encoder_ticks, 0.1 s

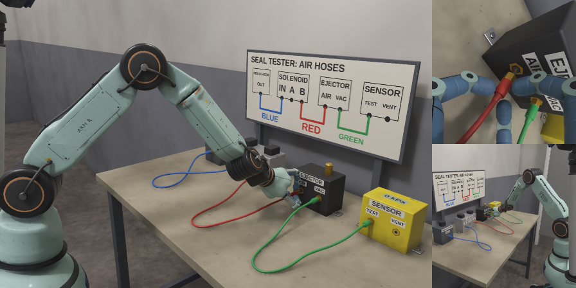R joints 26 31 103 -55 -27 102, 625 -230 900, 81 -3 -58, 25 -88 40, 21, tips 0 -19 132, 16 9 132, -16 9 132. Torso joints 196. Base. Camera -160 -843 1388, 59 75 -32, 79 -62 0
2347,2402,3215,1424,1740,3204,21,0,-19,132,16,9,132,-16,9,132,196,0,0,2048

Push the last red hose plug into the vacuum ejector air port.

2358,2402,3239,1448,1695,3158,22,0,-19,132,16,9,132,-15,10,132,196,0,0,2048
